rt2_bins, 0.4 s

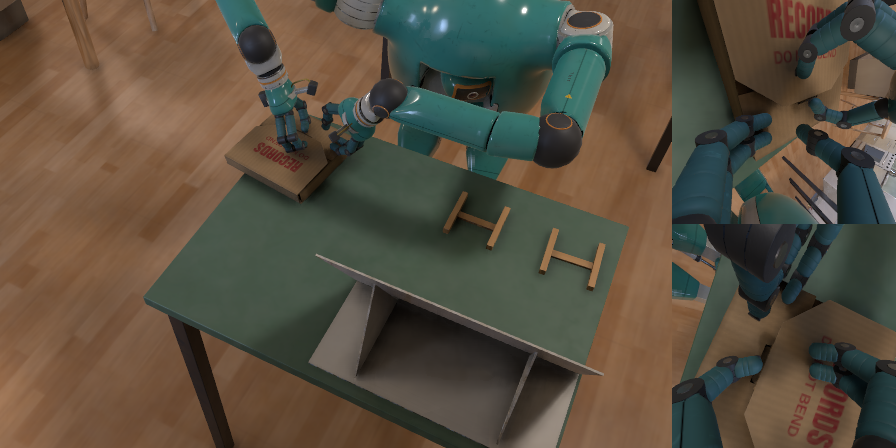R 360 -276 37, 6 40 -91, 98 15 14, 45, tips 0 -30 129, 12 32 130, -12 33 131. L 341 -216 56, -26 -56 -79, -35 -70 62, 26, tips 0 22 145, 12 -21 147, -12 -21 146. Base. Camera 1352 143 1075, -59 -21 -78, -33 95 0

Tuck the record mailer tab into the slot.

0 122 129 125 125 153 128 160 128 124 129 128 128 128 128 127 128 128 128 128 128 128 128 169 128 128 128 128 128 128 128 127 129 128 128 128
